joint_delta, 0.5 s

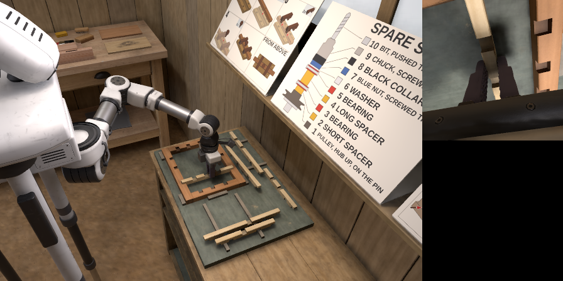R joints -66 97 102 116 86 73 135, 674 61 836, 0 -7 -100, -5 -100 7, 15. Torso joints 630. Base. Camera 271 -795 1770, 33 70 -63, 90 -43 0

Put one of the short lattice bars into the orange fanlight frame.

R500505508503515500493485 B500500500
